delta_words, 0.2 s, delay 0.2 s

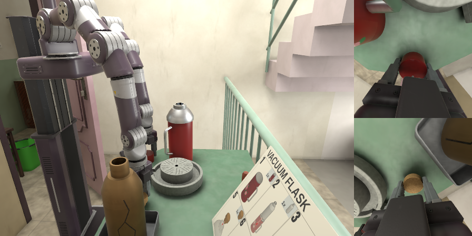R -138 500 621, 1 100 0, -62 0 -78, 50. L -154 512 927, -1 100 1, -76 0 -65, 67. Base. Camera 539, -1 33 94, 100 2 0

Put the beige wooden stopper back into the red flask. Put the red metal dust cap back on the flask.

R up 8 near 1 tipaway 0 close 10 L up 8 tipaway 0 close 12
